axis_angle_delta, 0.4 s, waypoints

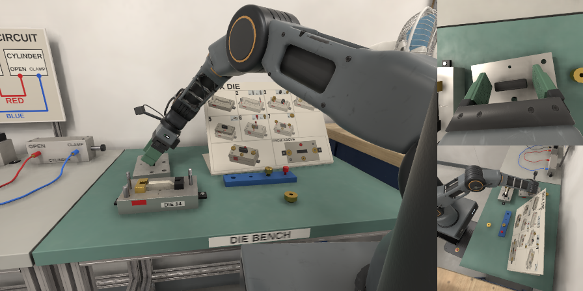R 534 436 54, -15 62 -77, 97 24 0, 78. Base. Camera -90 234 276, 95 -2 -30, -2 -100 -1

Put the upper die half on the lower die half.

position: 0.0 0.0 -0.4; rotation: 0.26 -0.78 -0.57 0.1; gripper: 3.8
base: 0.0 0.0 0.0
